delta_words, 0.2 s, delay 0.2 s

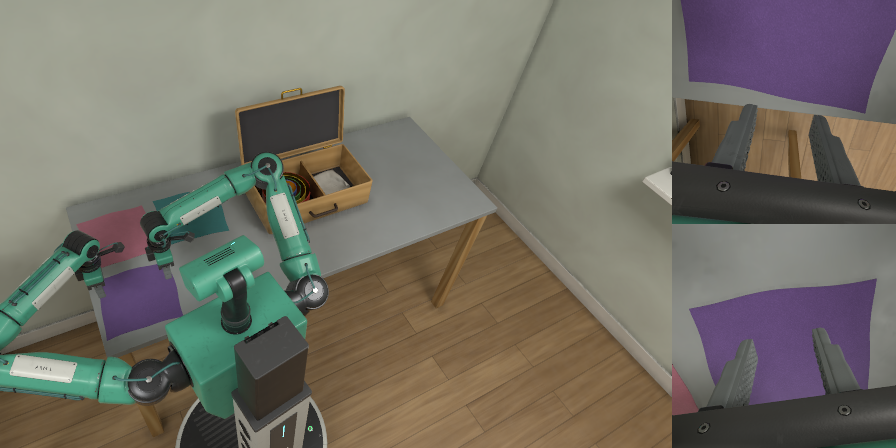R -408 1374 970, 0 100 -1, 44 -1 -90, 47. L -590 1376 885, 0 100 0, 44 0 -90, 44. Base. Camera 2293, 8 75 66, 99 -11 0

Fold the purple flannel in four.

R left 8 down 2 near 8 tipaway 0 L right 0
